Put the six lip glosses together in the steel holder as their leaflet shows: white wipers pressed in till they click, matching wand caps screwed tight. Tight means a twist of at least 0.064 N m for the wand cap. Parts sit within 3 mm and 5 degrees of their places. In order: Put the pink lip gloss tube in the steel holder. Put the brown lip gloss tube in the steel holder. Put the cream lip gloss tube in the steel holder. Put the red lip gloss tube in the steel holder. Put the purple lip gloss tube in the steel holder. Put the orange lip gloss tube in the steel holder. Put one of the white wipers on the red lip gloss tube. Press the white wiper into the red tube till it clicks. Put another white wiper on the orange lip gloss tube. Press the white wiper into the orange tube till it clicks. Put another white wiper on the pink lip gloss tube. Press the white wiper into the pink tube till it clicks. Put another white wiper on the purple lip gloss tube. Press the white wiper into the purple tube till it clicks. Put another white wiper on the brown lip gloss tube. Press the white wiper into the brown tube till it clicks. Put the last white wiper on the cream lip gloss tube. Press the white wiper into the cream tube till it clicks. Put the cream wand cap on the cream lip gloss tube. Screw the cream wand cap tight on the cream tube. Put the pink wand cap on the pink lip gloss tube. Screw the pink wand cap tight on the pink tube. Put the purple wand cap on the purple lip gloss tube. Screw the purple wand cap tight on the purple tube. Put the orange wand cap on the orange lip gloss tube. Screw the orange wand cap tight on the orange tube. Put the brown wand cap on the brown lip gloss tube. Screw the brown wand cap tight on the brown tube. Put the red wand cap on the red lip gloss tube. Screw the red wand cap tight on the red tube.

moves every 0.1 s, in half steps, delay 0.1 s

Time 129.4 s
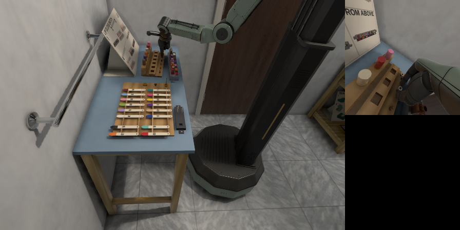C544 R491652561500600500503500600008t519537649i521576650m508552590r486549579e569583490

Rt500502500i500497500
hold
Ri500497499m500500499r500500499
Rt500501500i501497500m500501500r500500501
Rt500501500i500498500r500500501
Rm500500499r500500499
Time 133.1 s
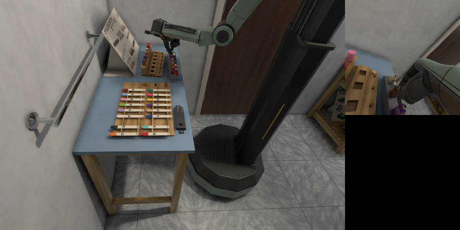C544 R505640552512597519550477583002t520541649i521571650m508553588r486548578e567583484

R507502509471500518500
R502502505483500510500
R499502502
hold
hold
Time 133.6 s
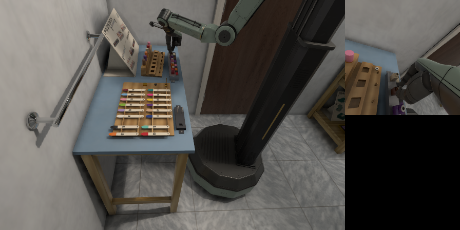C544 R506641553500600500552500585002t520541649i521571650m508553588r486548578e571584487

hold
hold
hold
Rt500499500i500501500
hold
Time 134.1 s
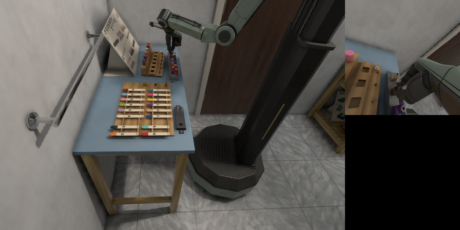C544 R506641553500600500552500585002t520541649i521571650m508553588r486548578e571584487

Rt500498500i500502500
hold
Rt500497500i499502500m500500501r500500501
hold
R500498500i500502500
R500488500i500501500m500500501r500500501
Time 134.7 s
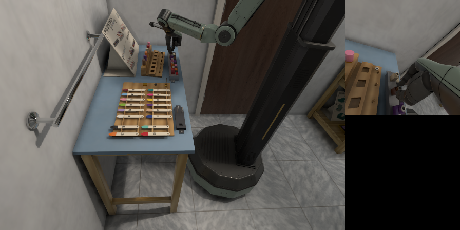C544 R506641553500600500552500585006t519538649i521574650m508553588r486548579e571584487

R501478498
R496480490
R492486484
R494492489
R497498497
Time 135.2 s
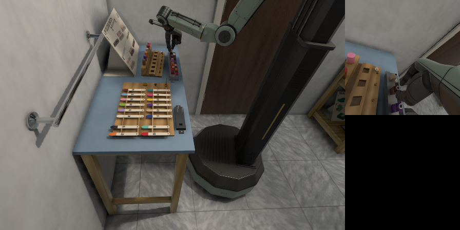C544 R505636551500600500552500585007t519538649i521574650m508553589r486548579e570584486

hold
hold
R494504493
R490508487
R494510489
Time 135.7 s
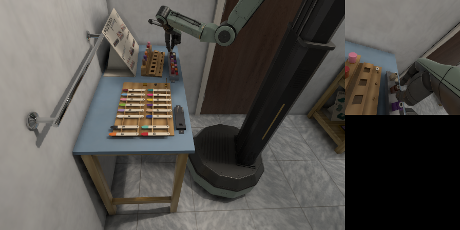C544 R504637550500600500552500585007t519538649i521575650m508553589r486548579e570584486

R499510497
R500512500
R500514500499500502500
R500518500i500501501
R498524499
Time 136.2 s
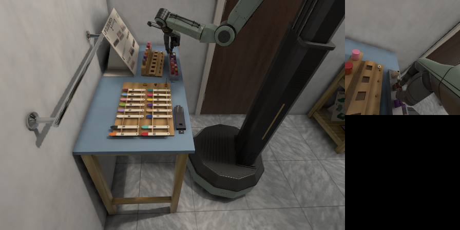C544 R503639549500600500552500585007t519538649i521574649m508553589r486548579e570584486

R498526499
R499528497i499503501
Ri499504501
hold
Ri499505502
Ri499506502
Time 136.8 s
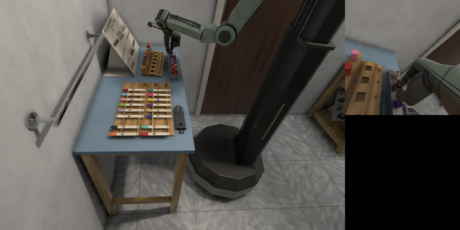C544 R504639549500600502553498585006t519538649i521573649m508553589r486548579e569584486

R499524497
R497510501i499506502
R494496508i499506502
R483488536496498500500i499506501
R469484563497496501500
R461486577499494502500i500500499
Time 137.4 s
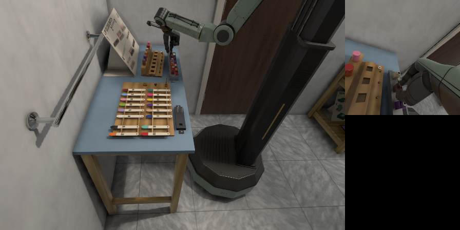C544 R502638552500600500552500586009t519538649i520578651m508553589r486548579e567583487

R460496581i501497499
R460504581502496501500i501496499
R463512573502494501500i500498500
R476534553502494501500
R486552529502494501500
